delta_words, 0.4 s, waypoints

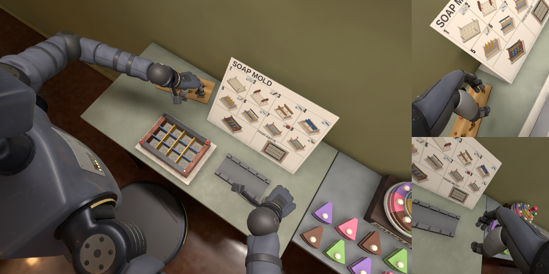R 205 855 131, -1 100 0, 75 1 66, 36, tips 15 21 125, 24 72 126, 6 72 126, -10 40 66, -21 39 59. L -51 942 560, -1 100 0, -90 -1 -45, 39, tips 15 -19 124, 24 -74 126, 6 -74 125, -10 -40 65, -22 -39 60. Base. Camera 1054, 1 93 38, 100 -1 0

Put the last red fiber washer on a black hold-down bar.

R right 0 close 1t500500500i500500500m500500500r500500500l500500499 L left 50 down 50 away 145 cw 22t500500500i500500500m500500500r500500500l500500500 B500500500
